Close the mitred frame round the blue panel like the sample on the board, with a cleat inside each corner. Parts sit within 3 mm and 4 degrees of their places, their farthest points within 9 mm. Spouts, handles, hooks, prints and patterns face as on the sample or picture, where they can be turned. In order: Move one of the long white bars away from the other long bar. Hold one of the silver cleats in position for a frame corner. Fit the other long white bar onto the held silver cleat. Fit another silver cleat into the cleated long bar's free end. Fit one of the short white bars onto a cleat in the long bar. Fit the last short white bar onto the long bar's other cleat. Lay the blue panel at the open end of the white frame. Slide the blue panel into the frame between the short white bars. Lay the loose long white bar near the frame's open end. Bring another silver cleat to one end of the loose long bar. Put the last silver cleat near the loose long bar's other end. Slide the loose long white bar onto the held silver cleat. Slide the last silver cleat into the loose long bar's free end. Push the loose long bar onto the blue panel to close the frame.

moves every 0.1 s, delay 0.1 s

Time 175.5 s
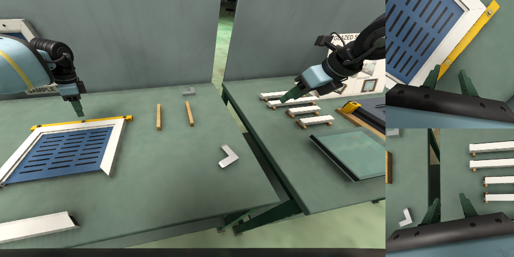C547 R581559345485590540593500536046e633533263 L384583355482598487441500581046e390528285 E500547

B504497491
B504497490
B504496489
B505496487
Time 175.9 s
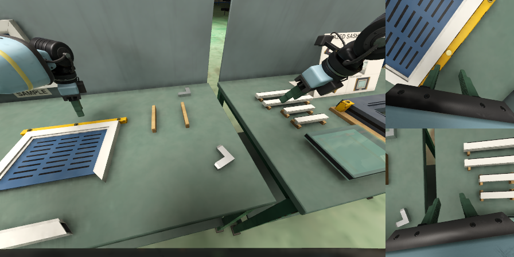C547 R581559345485590540593500536046e633533263 L385583355482598487441500581046e390528285 E500547

B505496486
B506496485
B506495485
B506495484
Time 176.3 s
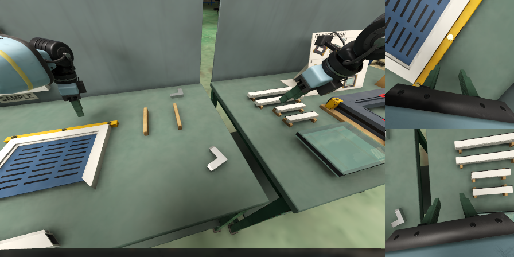C547 R581559345485590540593500536046e633533263 L385583355482598487441500581046e390528285 E500547

B506495484
B507495483
B507494483
B507494482
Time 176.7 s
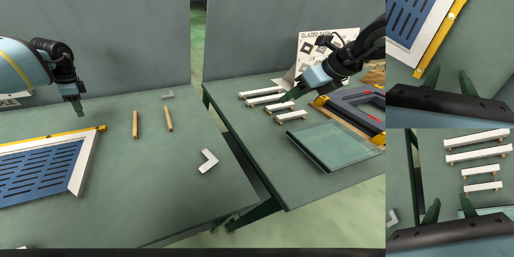C547 R581559345485590540593500536046e633533264 L385583355482598487441500581046e390528285 E500547

B507495482
B507495482
B507495483
B506495484
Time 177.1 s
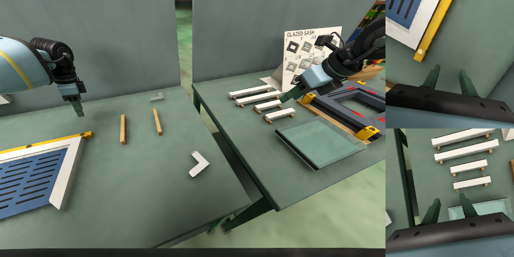C547 R581559345485590540593500536046e633533263 L385583355482598487441500581046e390528285 E500547

B506495484
B506495484
B506495485
B506495486
